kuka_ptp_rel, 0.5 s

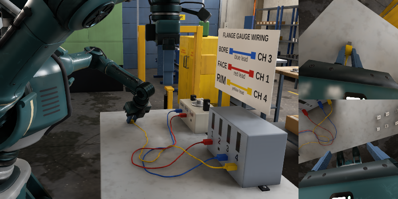R joints 133 27 -102 92 -52 98 -116, 406 -96 330, 0 0 -100, 0 -100 0, 110. L joints 99 73 -122 110 68 -102 -24, 332 483 16, -28 55 -79, 89 46 1, 20. Torso joints 378. Base. Camera 323 -726 440, 7 96 -26, 100 -7 1

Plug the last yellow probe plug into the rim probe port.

L: PTP_REL {A1 1.43, A2 1.04, A3 0.45, A4 2.22, A5 -1.73, A6 -0.98, A7 -3.27}
L: GRIP(0.0)
